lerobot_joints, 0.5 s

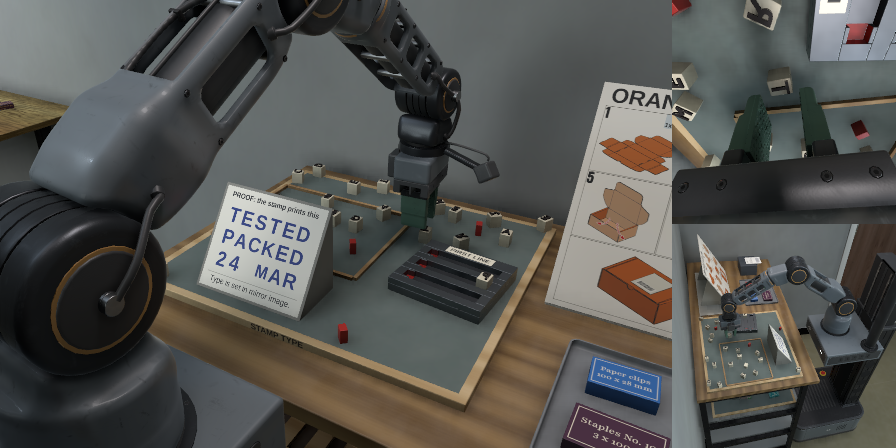R joints 5 49 77 0 54 -100, 608 -48 57, -1 0 -100, -100 -8 1, 29. Torso joints 513. Base. Camera -141 -353 469, 75 45 -47, 52 -86 0
{"j1.pos": 5.0, "j2.pos": 48.9, "j3.pos": 77.5, "j4.pos": 0.0, "j5.pos": 54.2, "j6.pos": -99.8, "grip.pos": 31, "t1.pos": 513.2, "forward.pos": 0.0, "left.pos": 0.0, "turn_left.pos": 0.0}

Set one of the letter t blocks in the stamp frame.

{"j1.pos": 4.9, "j2.pos": 51.2, "j3.pos": 77.5, "j4.pos": 0.0, "j5.pos": 52.0, "j6.pos": -100.2, "grip.pos": 14, "t1.pos": 513.2, "forward.pos": 0.0, "left.pos": 0.0, "turn_left.pos": 0.0}
